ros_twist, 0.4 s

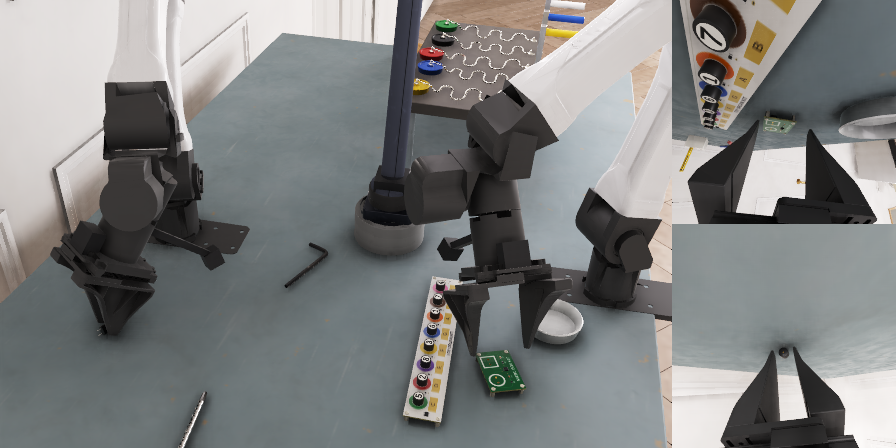R 271 -297 775, 47 -38 -79, 58 81 -5, 24. L 216 161 785, 57 26 -78, -38 93 3, 62. Camera 846 102 1366, -80 -17 -57, -21 98 1

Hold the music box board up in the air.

right_twist: {linear: {x: -0.001, y: 0.001, z: -0.001}, angular: {x: 0.00, y: 0.01, z: 0.00}}
right_gripper: {position: 0.024}
left_twist: {linear: {x: 0.005, y: -0.011, z: -0.026}, angular: {x: -0.05, y: -0.03, z: -0.01}}
left_gripper: {position: 0.062}
